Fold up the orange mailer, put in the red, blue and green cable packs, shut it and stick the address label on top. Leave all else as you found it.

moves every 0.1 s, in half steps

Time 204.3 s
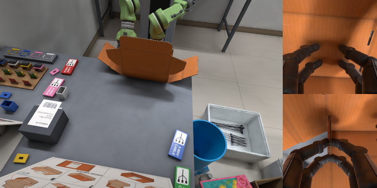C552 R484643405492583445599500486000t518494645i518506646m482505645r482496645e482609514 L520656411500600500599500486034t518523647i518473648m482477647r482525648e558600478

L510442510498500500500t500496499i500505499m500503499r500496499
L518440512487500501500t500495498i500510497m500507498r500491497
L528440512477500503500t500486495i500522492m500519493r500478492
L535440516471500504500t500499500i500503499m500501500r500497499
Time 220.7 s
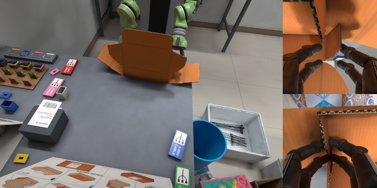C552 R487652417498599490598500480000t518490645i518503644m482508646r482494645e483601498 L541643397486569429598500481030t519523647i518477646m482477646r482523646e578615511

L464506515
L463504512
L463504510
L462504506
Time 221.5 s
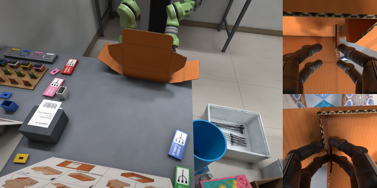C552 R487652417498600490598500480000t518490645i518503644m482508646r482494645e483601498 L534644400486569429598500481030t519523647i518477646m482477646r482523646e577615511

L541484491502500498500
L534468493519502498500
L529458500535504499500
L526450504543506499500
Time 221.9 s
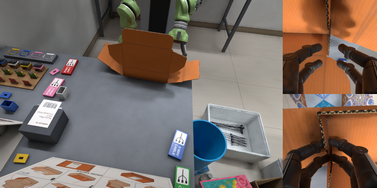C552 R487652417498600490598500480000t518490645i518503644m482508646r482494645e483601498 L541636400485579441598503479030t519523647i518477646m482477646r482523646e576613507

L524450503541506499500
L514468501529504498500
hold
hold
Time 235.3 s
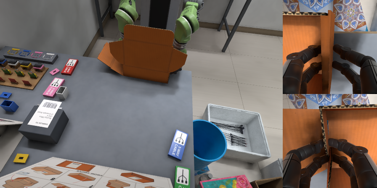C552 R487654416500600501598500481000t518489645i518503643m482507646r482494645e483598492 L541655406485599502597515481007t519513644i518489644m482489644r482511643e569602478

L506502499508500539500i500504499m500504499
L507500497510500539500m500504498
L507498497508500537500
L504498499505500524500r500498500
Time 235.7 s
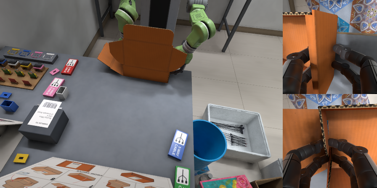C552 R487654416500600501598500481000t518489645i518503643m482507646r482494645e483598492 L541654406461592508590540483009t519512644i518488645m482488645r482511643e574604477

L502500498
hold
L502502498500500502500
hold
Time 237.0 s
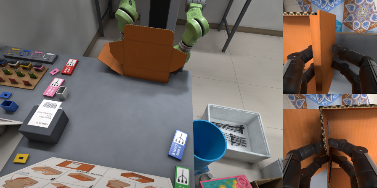C552 R487654416500600501598500481000t518489645i518503643m482507646r482494645e483598492 L541655406475597504595525481003t519509642i518490644m482490643r482509642e572603478

L496506499494500470500i500538472m500538472
L496508499494500470500
L496510499494500470500i500537474m500536474
L496512499495500468500
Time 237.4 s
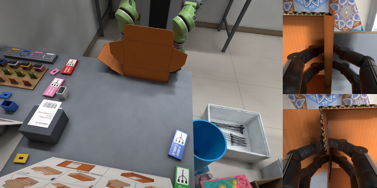C552 R487654416500600501598500481000t518489645i518503643m482507646r482494645e483598492 L540655406494600500598506481002t519510643i518491642m482492642r482510643e567602478

L496512499495500468500t500477485i500535476m500535476r500463473
L498514500495500468500
L498516500495500468500t500476485i500533478m500533478r500462472
L498518500496500471500
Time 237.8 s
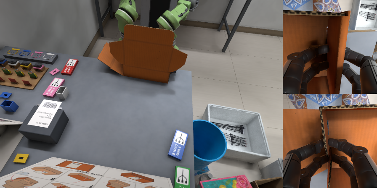C552 R487654416500600501598500481000t518489645i518503643m482507646r482494645e483598492 L540656406520598495596480482003t519512643i518493641m482493641r482511644e562601478

L500518500498500481500t500475484i500532480m500532480r500461470
hold
L502516498t499473483i500531482m500531482r500460469
hold
Lt500476485i500528485m500528485r500463473
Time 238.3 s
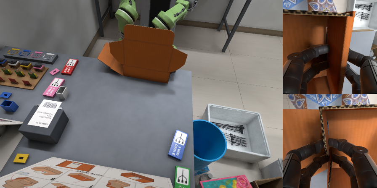C552 R487654416500600501598500481000t518489645i518503643m482507646r482494645e483598492 L540656406524597494595475482003t518512644i518493641m482493641r482512644e560600477

L502508498503502503500t500481489i500520491m500521491r500469480
L502500498505502507500t500488494i500512496m500513496r500479488
L500498498t500496499i500505499m500505499r500492497
Lt500501500i500501499m500500499r500501500e502486502
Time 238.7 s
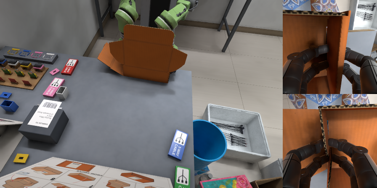C552 R487654416500600501598500481000t518489645i518503643m482507646r482494645e483598492 L540655406520598496596479481005t519513644i518492642m482492642r482513645e561600478

L500502500500500500500t500501500i500500499m500500499r500501500
Lt500502499i500499499m500499499r500501499
Li500499500m500498500r500501500
Lt500506500i500493501m500493501r500507500
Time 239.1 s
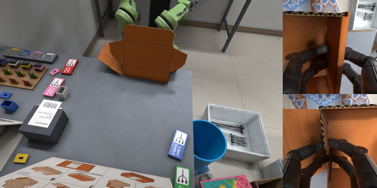C552 R487654416500600501598500481000t518489645i518503643m482507646r482494645e483598492 L540655406520598496596479481010t519515644i518490642m482489642r482515645e561600478

Lt500508502i500488503m500488503r500509501
Lt500508502i500485504m500485504r500509501
Lt500505502i500485504m500485504
Lt500503501i500488503m500491503r500503501
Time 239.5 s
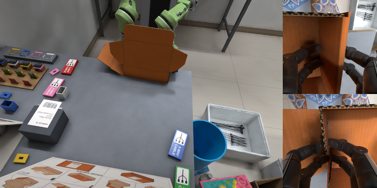C552 R487654416500600501598500481000t518489645i518503643m482507646r482494645e483598492 L540655406520598496596479481034t519524646i518473646m482473646r482524646e561599478

Li500492502m500499501
Li500500501m500503500
Li500505499
Li500506499m500504499
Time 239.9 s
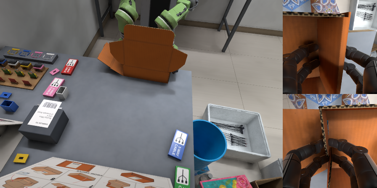C552 R487654416500600501598500481000t518489645i518503643m482507646r482494645e483598492 L540655407520598496596479481037t519525646i518472647m482473647r482525646e561599478

Lm500504499
hold
L500504498m500503500
Lm500503500
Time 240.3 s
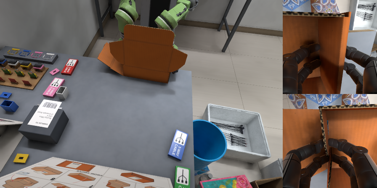C552 R487654416500600501598500481000t518489645i518503643m482507646r482494645e483598492 L540655406520598496596479481035t519525646i518474647m482475647r482525646e561600478

L500504498m500503500
Li500501500
hold
hold
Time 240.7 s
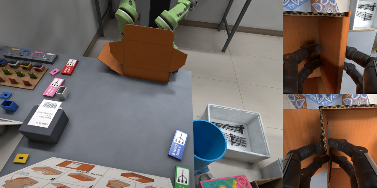C552 R487654416500600501598500481000t518489645i518503643m482507646r482494645e483598492 L540655406520598496596479481034t519525646i518474647m482475647r482525646e561600478

L502502500504500517500
L505500503507500534500
L507500504507500541500
L507500504509500541500
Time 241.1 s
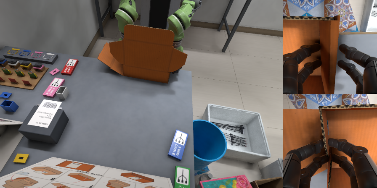C552 R487654416500600501598500481000t518489645i518503643m482507646r482494645e483598492 L540655407501600499598499481034t519525646i518475647m482476647r482525646e566601479

L507500504509500543500m500501499
L505500503509500543500
L505500503509500543500
L505500503509500541500
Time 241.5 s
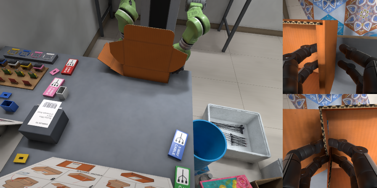C552 R487654416500600501598500481000t518489645i518503643m482507646r482494645e483598492 L541654408467594506592533482034t519525646i518475647m482476646r482525646e572603480

L506502501507500534500
L504502501504500528500m500501500
Re500502502 L504502501505500524500m500501500e515522497
L503504505504500519500m500500501
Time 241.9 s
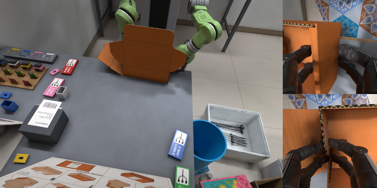C552 R487654416500600501598500481000t518489645i518503643m482507645r482494645e483598492 L541653409449586510584552483034t519525646i518475647m482475646r482525646e577606479

L505504515502500511500
L505502524m500501500
L504504528
L503502523t500496500r500496500
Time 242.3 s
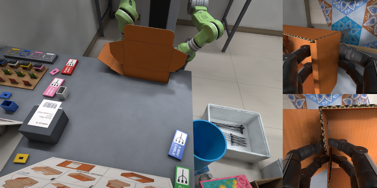C552 R487654416500600501598500481000t518489645i518503643m482507645r482494645e483598492 L542653414447584510582554483034t519525646i518474647m482475647r482525646e578609483

L503504513
L502504502502500500500t500496500r500496500
Lt500496500r500496500
Lt500496500r500496500
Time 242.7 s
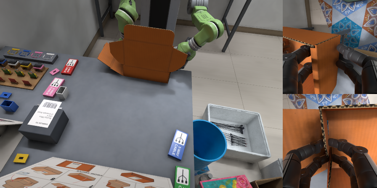C552 R487654416500600501598500481000t518489645i518503643m482507645r482494645e483598492 L542653415446584510582555484029t519519646i518474647m482475647r482520646e578609485

Lt500496500r500496500
Lt500496500r500496500
Lt500498500r500496500
Lt499500500i500501500r500499500
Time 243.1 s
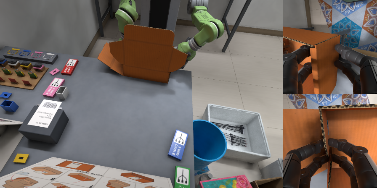C552 R487654416500600501598500481000t518489645i518503643m482507645r482494645e483598492 L543653415447584510582554484026t519516647i518474647m482475647r482517647e578609485

Lt500497498i500507498m500507498r500496498
Lt500493497i500512496m500512496r500491496
Lt500491497i500515496m500515496r500487495
Li500510497m500511497
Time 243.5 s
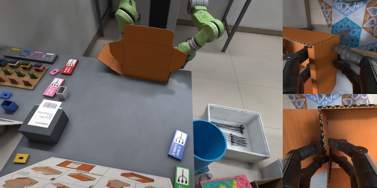C552 R487654416500600501598500481000t518489645i518503643m482507645r482494645e483598492 L543653415447584510582554484016t518514645i518482645m482482645r482514645e578609485

L498504500t500493498r500489496
Li500503499m500503499
hold
L498502500
hold
L498504500
Lm500504499
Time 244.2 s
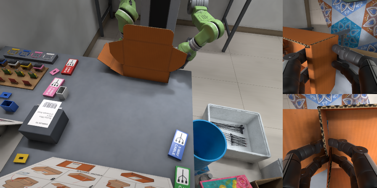C552 R487654416500600501598500481000t518489645i518503643m482507645r482494645e483598492 L543654415447584510582554484011t518511645i518484644m482484644r482511645e578609485

hold
L498502498
hold
L498504498
Le500522500
hold
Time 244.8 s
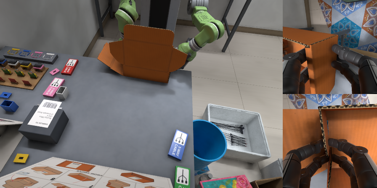C552 R487654416500600501598500481000t518489645i518503643m482507645r482494645e483598492 L543654415447584510582554484011t518510645i518484644m482484645r482511644e578610485

hold
hold
R499510504496500501500 Lt500496498
R499502504491500502500t500506498i500492497m500488495r500511496
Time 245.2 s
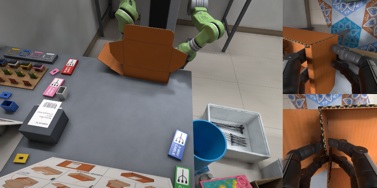C552 R487654416500600500598500481000t518489645i518503644m482507646r482493645e483598493 L543654415447584510582554484010t518510645i518484644m482484645r482511644e578611484

R499502504494500501500t500502499i500497499m500496498r500504498
R499502504t500499500i500500499m500501500r500500499
Ri500501500m500501500r500499500 Le502508502
Rt500499500i500502500m500502500r500499500
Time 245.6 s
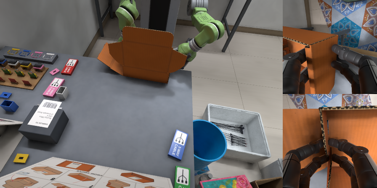C552 R487653416499600497598500481001t518487645i518504644m482509646r482492645e483599495 L543654415447584511582554484010t518510644i518484644m482484645r482510644e578611484

Rt500498500i500502500m500502500r500498500
Rt500494500i500509501m500508500r500492500
Rt500491500i500513501m500511500r500489500
Rt500493501i500513502r500490501
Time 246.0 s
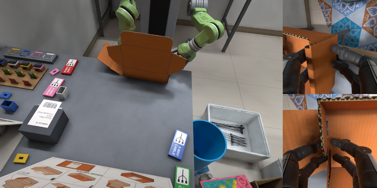C552 R487654417499600497598500481013t518482646i518511645m482515646r482486645e483599495 L543654414447584511582554484010t518510644i518484644m482484645r482510644e578611484

Rt500497501i500509502
R500496502498500500500t500500501r500497501
R497466503496500501500i500503501
R497434503494500501500t500502500i500498500m500498500r500502500
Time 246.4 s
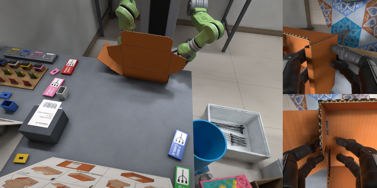C552 R487651417499600496598500481025t518479647i518520646m482521646r482480646e483599496 L543654414447584511582554484010t518510644i518484644m482484645r482510644e578611484

R509416498495500497500t500505500i500496500m500496500r500505500
R527422490496498489500
R553448481496498481500t500505500i500496500m500496500r500504500
R575476474495498474500t500505500i500496500m500496500r500505500 Lm500505498
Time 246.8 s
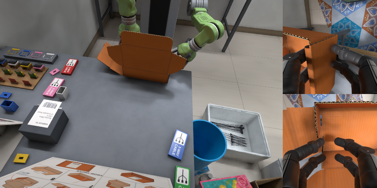C552 R492636414506599491598492482016t518484647i518516646m482517646r482484646e483592494 L543654415447584511582554484010t518509644i518483645m482484645r482510644e578611484

R586490470494498472500t500505500i500496500m500496500
R588494470494498472500t500505500i500496500m500496500r500505500
R590494471494498472500i500496500m500496500
R588494470494498472500m500496500
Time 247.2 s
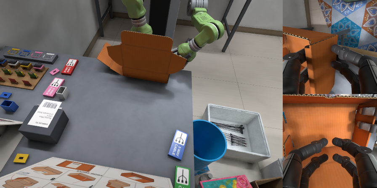C552 R509634409523597489595475483007t518489647i518512646m482513646r482489646e486591490 L543654414447584511582554484010t518509644i518483644m482484645r482510644e578611484

R584498471496498472500t500504498i500495498m500496498r500505498
R578504470499498477500t500501500i500499500m500499500r500501500
R572510473500500482500m500499500
R567514476501500486500t500498501m500500501
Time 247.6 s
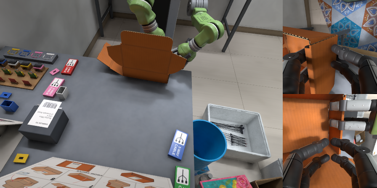C552 R529634401540591488590458485002t518491646i518509646m482510646r482491646e489590484 L543654415447584511582554484010t518509644i518483644m482484645r482510644e578611484

R559516482m500500501 Li499504499m499506498
R550516488499500496500 Li499504499m499506498
R530512494 Li499504499m499506498
Li499505499m499506498
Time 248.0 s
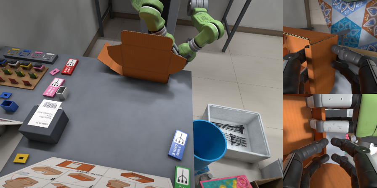C552 R538636398544589489588455485003t518490647i518510646m482510647r482491646e493590480 L543654414447584511582554484010t518509644i518483645m482484645r482510644e578611484

Li499505499m499506498
Li499505499m499506498
Li499504499
Li499504499
R499500504 Li499504498m499506498
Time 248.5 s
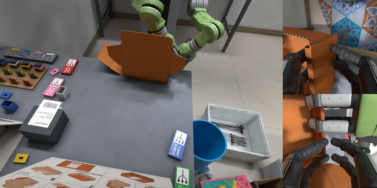C552 R539637398544589488588455485003t518490647i518510646m482510647r482491646e493590480 L543654415447584511582554484010t518509644i518484645m482484645r482510644e578611484

R501500506 Li499505498m499506498
Li499505498m499506498
Li499504499m499506498r499494498
Li499504499m499506498r499494498
Li499504499m499506498r499494498
R500506502 Li499505498m499506498r499494497
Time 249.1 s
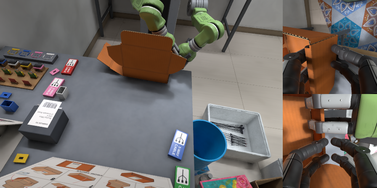C552 R539636399544589488588455485003t518490647i518510646m482510647r482491646e493590480 L543654415447584511582554484010t518509644i518483645m482484645r482509644e578611484

R500514502 Li499505498m499506498r499494497
R500518502 Li499505498m499506498r499494497
R500520502 Li499505499m499506498r499494498
R500524502 Li499504499m499506498r499494498
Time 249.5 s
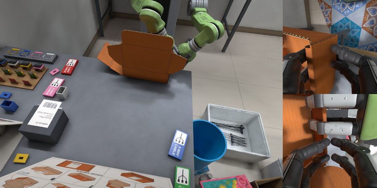C552 R539639398544589488588454485000t518495644i518510646m482510647r482493645e493591480 L543654415447584510582554484009t518509644i518484645m482484645r482510644e578611484

R500528502 L500500502i499504499m499506498r499494498
R500530502t500494503r500496502 Li499504499
Rt500491505r500494503 Li499503498m499504498r499493497
Rt500488506r500492504 Li499503499m499504499r499493497
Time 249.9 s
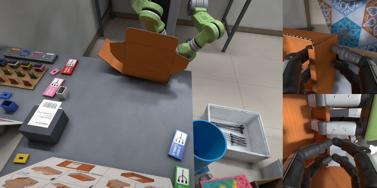C552 R539640398545589488587454485000t519499643i518511647m482511647r482497644e493591480 L543654415447584510582554484009t518510644i518485645m482485644r482510644e578611484

Rt500486507r500490505 Li499502499m499504499r499493497
Rt500484507r500489505 Li499503499m499504499r499493497
R499526504t500483507r500488505 Li499503499m499504498r499493497
R499532504t500482507r500487505 Li499503499m499504498r499493497
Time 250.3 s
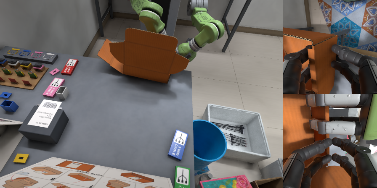C552 R539640398545589488587454485000t519498643i518511647m482511647r482496644e493591480 L543654415447584510583554484009t518510644i518485645m482485645r482510644e578611484

R499534506t499480508r500486506 Li499503499m499504498r499493497
Rt499479508r500485506 Li499503499m499504499r499493497
Rt499477508r500483506 Li499503499m499504499r499493497
Rt499476509r500483506 Li499503499m499504499r499493497
